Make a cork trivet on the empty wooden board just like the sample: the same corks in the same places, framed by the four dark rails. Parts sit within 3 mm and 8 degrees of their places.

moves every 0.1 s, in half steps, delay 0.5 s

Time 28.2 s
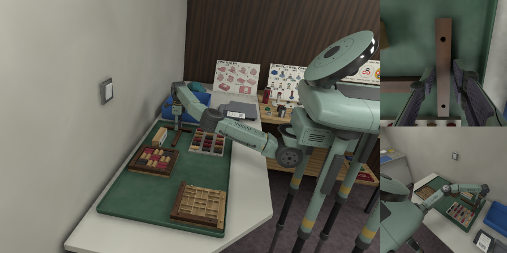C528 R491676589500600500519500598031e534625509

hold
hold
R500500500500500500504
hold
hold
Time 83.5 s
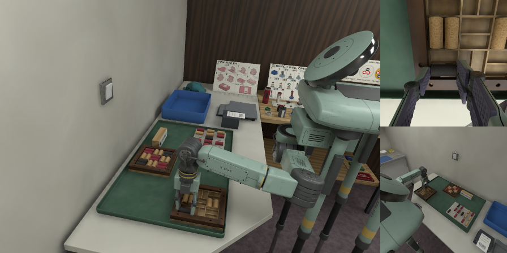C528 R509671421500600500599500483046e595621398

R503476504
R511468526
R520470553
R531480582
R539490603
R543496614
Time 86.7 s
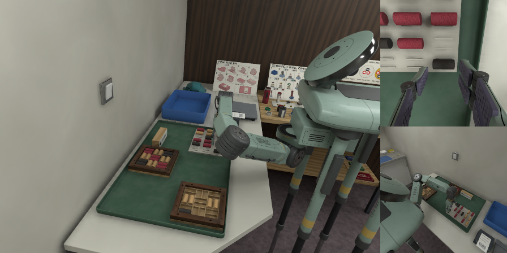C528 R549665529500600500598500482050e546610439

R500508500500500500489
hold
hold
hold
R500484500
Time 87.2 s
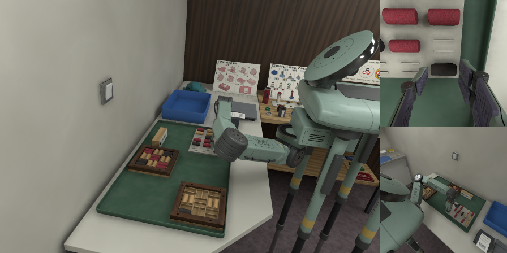C528 R549672529500600500598500482050e545613439

R499466496
R493450481
R482446458
R470460422
R458480392
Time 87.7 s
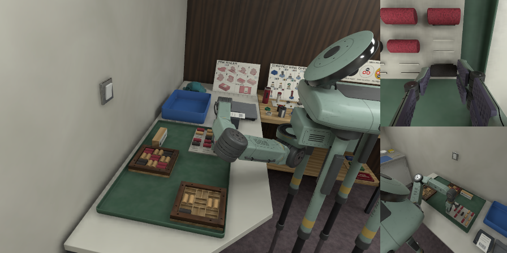C528 R549673529500600500598500482043e544613439

R451492375
R451498377e580524415
R451502375e590508425
R453502374e595494438
R451502373e590492449
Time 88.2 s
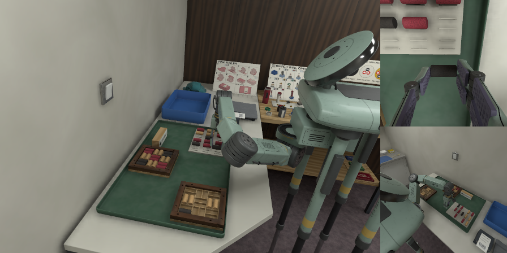C528 R544661517500600501598500482043e551612431

R451500375498498500500e572506461
R451500373e570496469
R451500377e559490479
R451500375e544500484
R452502379
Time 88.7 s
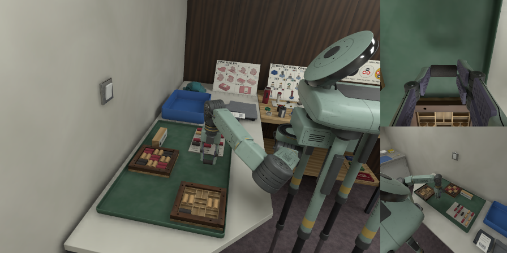C528 R531661483500600501598500482043e573618408

R455504384e523498494
R460506400e516480501
R468508422e508488501
R478510445
R489510472
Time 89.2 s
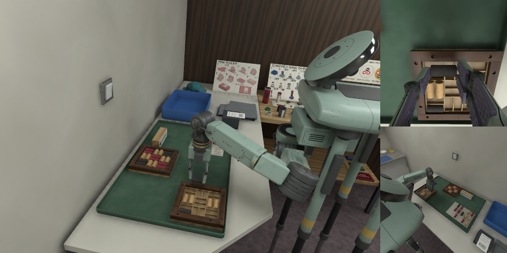C528 R518660450500600501599500483043e590618400

hold
hold
hold
R498516500
R498532500
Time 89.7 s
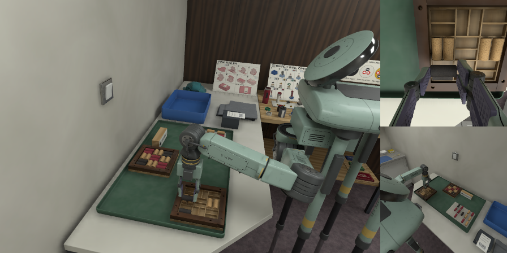C528 R510662428500600501599500483043e594618399

R500538500
R500530500
R500520500
R500514500500500500510
R500508500500500500507
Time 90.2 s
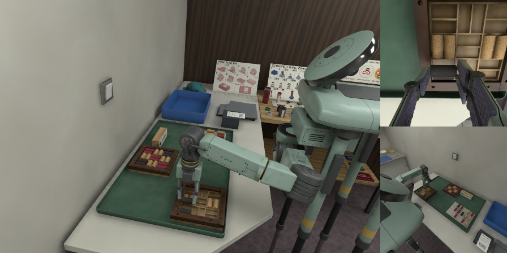C528 R510665428500600500599500483043e594618399

hold
hold
hold
hold
R500488500
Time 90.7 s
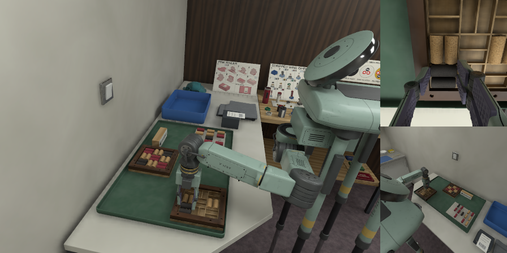C528 R510671428500600500599500483045e594622398

R501476504
R507468527
R514468556
R520478588
R524492611
R526498621
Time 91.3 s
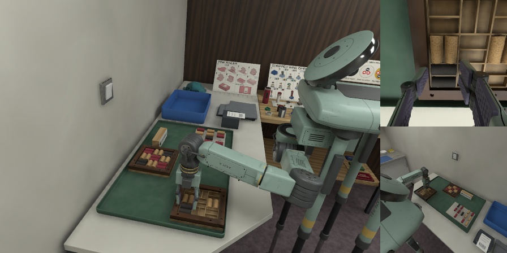C528 R510670428500600500599500483050e594622398

R529500625
R528500623
R528500623
R528500623
R528500621e426502542
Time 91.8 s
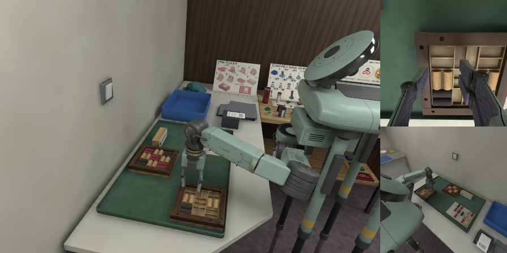C528 R514664448500600500599500483050e591617400

R529500625e419506549
R527500625
R526498623e417500570
R528500621e416510576
R528502621502502500500
